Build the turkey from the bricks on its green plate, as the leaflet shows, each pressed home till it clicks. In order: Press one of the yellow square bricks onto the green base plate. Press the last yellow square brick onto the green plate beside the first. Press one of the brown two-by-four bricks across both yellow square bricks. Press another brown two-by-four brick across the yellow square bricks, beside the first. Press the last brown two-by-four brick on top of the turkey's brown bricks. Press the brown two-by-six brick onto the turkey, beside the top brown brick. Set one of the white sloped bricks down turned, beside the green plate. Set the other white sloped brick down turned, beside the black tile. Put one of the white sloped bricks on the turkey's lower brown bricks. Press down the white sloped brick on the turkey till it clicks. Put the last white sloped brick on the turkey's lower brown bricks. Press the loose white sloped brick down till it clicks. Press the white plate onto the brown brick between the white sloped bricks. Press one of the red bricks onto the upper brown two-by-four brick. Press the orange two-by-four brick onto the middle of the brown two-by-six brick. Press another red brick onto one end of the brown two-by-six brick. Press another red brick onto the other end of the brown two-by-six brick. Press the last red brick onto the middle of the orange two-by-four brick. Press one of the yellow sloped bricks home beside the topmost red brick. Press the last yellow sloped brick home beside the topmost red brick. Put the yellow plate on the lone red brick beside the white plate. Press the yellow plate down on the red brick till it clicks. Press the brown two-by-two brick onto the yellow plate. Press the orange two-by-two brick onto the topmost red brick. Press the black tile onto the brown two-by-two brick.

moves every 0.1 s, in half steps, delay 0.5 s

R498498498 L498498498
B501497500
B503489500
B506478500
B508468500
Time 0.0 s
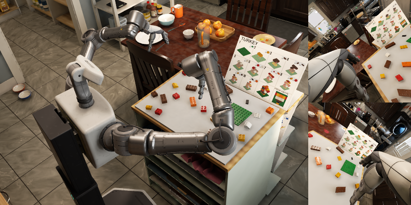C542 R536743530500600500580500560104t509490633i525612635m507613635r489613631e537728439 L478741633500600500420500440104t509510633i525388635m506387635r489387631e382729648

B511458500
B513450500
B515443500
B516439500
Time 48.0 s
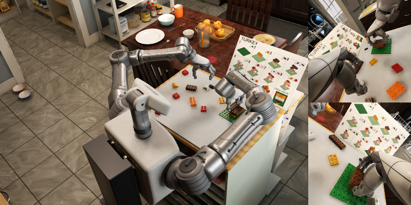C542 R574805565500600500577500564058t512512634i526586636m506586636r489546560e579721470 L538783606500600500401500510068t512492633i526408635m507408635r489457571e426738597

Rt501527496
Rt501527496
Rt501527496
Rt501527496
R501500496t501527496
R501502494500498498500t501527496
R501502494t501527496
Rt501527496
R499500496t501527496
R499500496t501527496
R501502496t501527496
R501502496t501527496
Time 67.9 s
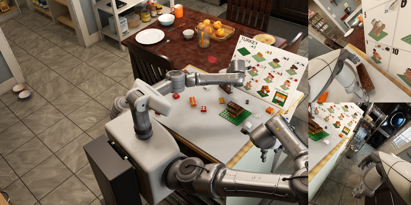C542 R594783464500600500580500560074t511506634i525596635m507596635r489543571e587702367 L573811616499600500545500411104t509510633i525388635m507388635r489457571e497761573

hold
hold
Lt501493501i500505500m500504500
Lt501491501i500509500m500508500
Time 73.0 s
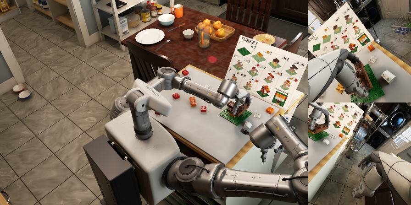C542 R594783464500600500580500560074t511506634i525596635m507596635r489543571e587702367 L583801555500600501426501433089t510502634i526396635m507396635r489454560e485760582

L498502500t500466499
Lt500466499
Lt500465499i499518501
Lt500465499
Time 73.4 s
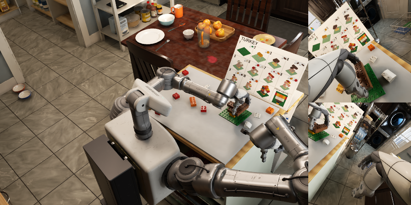C542 R594783464500600500580500560074t511506634i525596635m507596635r489543571e587702367 L582801556500600501425501434089t510502634i526396635m507396635r489454560e485761582

Lt500465499
Lt500465499
Lt500465499
Lt500465499
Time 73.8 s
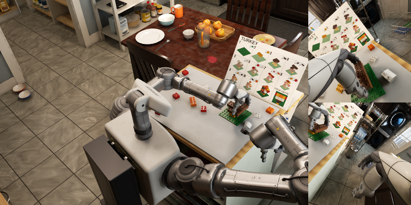C542 R594783464500600500580500560074t511506634i525596635m507596635r489543571e587702367 L582802556500600501425501434090t510502634i526396635m507396635r489454560e485761582

Lt500465499
Lt500465499
L496502501t500465499
L496504501t500465499
L496508501t500465499
L496510501t500465499
L496512501t500465499
L496514501t500465499
L495516503t500465499
L495516503t500465499
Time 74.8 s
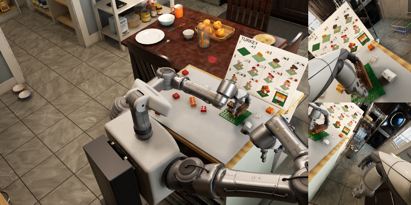C542 R594783464500600500580500560074t511506634i525596635m507596635r489543571e587702367 L582802556500600501425501434090t510502634i526396635m507396635r489454560e484761582

Lt500465499
L495516503t500465499
Lt500465499
Lt500465499
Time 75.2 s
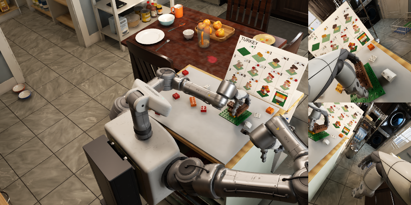C542 R594783464500600500580500560074t511506634i525596635m507596635r489543571e587702367 L582803556501600501425501434089t510502634i526396635m507396635r489454560e484762582

Lt500465499
Lt500465499
Lt500465499
Lt500465499
Lt500465499
L496512501t500482501i499509501m500508500
L496508501t500500501i500501500m500501500
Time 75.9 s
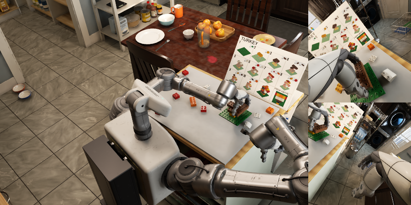C542 R594783464500600500580500560074t511506634i525596635m507596635r489543571e587702368 L582803556500600501425501434090t510502634i526396635m507396635r489454560e484762582

L498504502t500501500i500499500m500499500
L498500500
L496492497t500499500i500499500m500499500
L496482499t500499500i500499500m500499500
L496468499t499504500i500495500m500495500r500500501e505476503
L499454496t499506499m500493500r500502505
L503458484500494500500i499498500m499495500r500503507
L509474467498486500500t500501500i499498500r500503507
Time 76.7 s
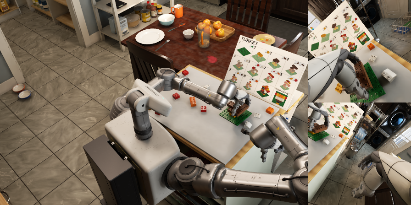C542 R594783464500600500580500560074t511506634i525596635m507596635r489543571e587702367 L582803556500600501425501434094t510505633i526395635m508395635r489454560e484762582

L514492450498478502500r500501506
L519506435500472502500i500499500
L519518437500472500500
L514534450500478500500r500500501
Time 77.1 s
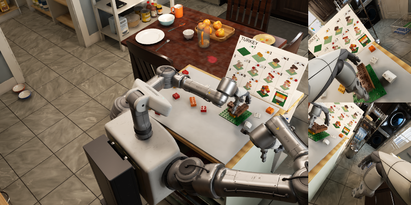C542 R594783464500600500580500560074t511506634i525596635m507596635r489543571e587702367 L582797555500600501425501434103t509509633i526390635m508390635r489454562e485758582

L506542469500486500500
L501542486e509520484
L498532498
L498518502
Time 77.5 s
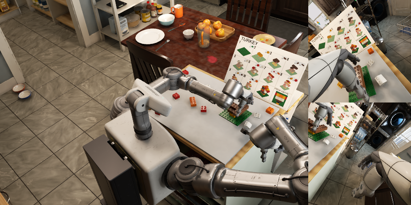C542 R594783464500600500580500560074t511506634i525596635m507596635r489543571e587702367 L586795545500600500436500423104t509510633i525388635m507388635r489457570e495758575

L496508499
L496502499
hold
hold
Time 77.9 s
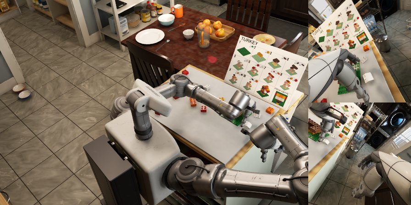C542 R594783464500600500580500560074t511506634i525596635m507596635r489543571e587702368 L588803538500600500446500416104t509510633i525388635m507388635r489457571e502764568

hold
hold
hold
hold
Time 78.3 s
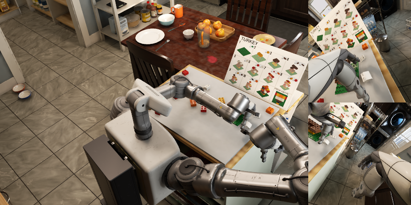C542 R594783464500600500580500560074t511506634i525596635m507596635r489543571e587702367 L588806538500600500445500416104t509510633i525388635m507388635r489457571e501765568

L498500502t501495500i500503500m500504500
L498504502t501492500i500507500m500508500
L496506501t502490500i500509500m500511500
L496504499t502490500i500509500m500511500
L498504500t502490500i500509500m500511500
L498504500t502490500i500510500m500510500
L498510502t502489500i500511500m500511500
L496516501t502489500i500511500m500511500
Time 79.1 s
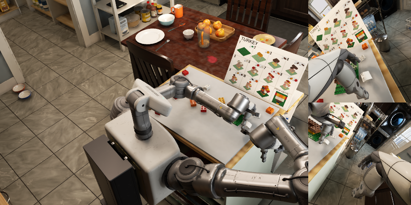C542 R594783464500600500580500560074t511506634i525596635m507596635r489543571e587702367 L588807538500600500445500416093t510503634i525394635m507394635r489457571e501765568

L496520499t502489500i500511500m500511500
L498520500t502490500i500510500m500511500
L498518500t501492500i500511500m500511500
L496514499t501492501i500511500m500511500
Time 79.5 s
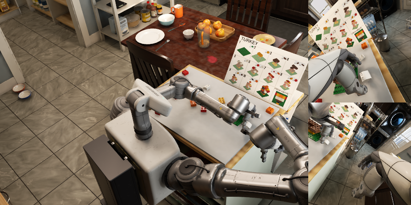C542 R594783464500600500580500560074t511506634i525596635m507596635r489543571e587702367 L588808538500600500445500416067t512490634i525406635m507408635r489457571e501766568

L496506501t501492501i500510500m500504500
Lt501493500i500505500m500504500
Lt500496498i500502499m500503499
Lt501484495i499508497m500509497r500499498
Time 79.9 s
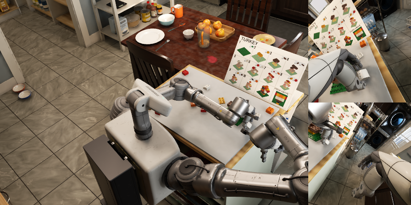C542 R594783464500600500580500560074t511506634i525596635m507596635r489543571e587702367 L588812538500600500445500416043t514478634i525419635m507420635r489457571e500768567

Lt503473490i498514495m499513494r500500497
Lt503470489i498515495m499514494r500500497
Lt503470489m499515494r500500497
Lt503471490r500500497
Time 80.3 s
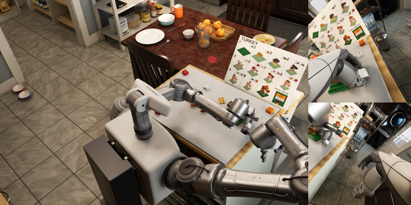C542 R594783464500600500580500560074t511506634i525596635m507596635r489543571e587702367 L588814538500600500445500416028t515473635i526428636m507428636r489457571e500769567

Lt503471490i498515495r500500497
Lt503471490r500499497
L498496500t503471490r500499497
L498484500t503471490r500499497
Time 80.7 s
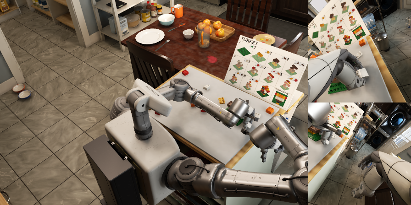C542 R594783464500600500580500560074t511506634i525596635m507596635r489543571e587702367 L588814538500600500445500416026t515471633i525429635m506429635r489457568e500770567

L498466500t502471490e507476504
L494440501502504500500t502471490r500499498
L490422500500514500500t502471490
L484428501500534500500t502471490r500498499
